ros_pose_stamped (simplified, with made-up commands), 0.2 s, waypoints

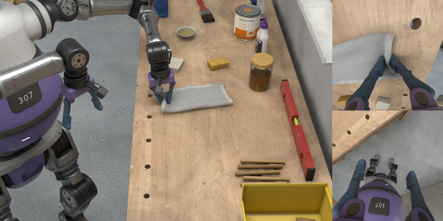R 444 29 223, 0 0 -100, 0 -100 0, 100. L 386 416 18, 6 9 -99, -56 -82 -10, 5. Camera 1396 -564 1167, -54 53 -65, 71 71 -2
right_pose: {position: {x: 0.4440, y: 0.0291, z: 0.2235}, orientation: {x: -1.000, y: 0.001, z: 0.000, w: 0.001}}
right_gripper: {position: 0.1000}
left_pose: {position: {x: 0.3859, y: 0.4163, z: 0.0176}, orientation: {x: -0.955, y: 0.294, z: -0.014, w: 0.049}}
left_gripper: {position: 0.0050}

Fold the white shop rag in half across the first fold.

right_pose: {position: {x: 0.4441, y: 0.0293, z: 0.2236}, orientation: {x: -1.000, y: 0.001, z: 0.000, w: 0.001}}
left_pose: {position: {x: 0.3857, y: 0.4166, z: 0.0168}, orientation: {x: -0.955, y: 0.294, z: -0.014, w: 0.049}}
left_gripper: {position: 0.0000}
